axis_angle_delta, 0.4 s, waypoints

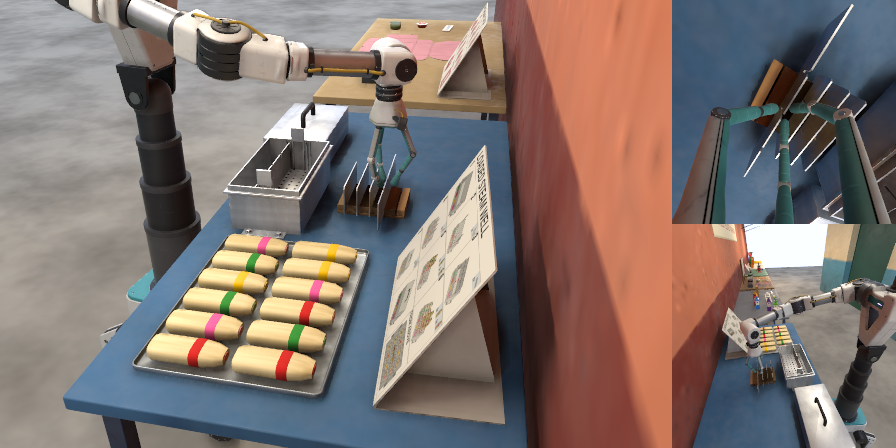R 658 -16 68, 0 0 -100, -99 -15 0, 20, tips 0 -16 199, 14 8 199, -14 8 199. Base. Camera 1038 -1284 689, -33 81 -49, 93 37 -1

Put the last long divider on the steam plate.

position: 0.0 0.0 0.0; rotation: 0.26 -0.94 -0.23 0.1; gripper: 0.9; thumb: 0.0 0.5 0.0; index: -0.5 -0.4 0.0; middle: 0.5 -0.3 0.0
base: 0.0 0.0 0.0
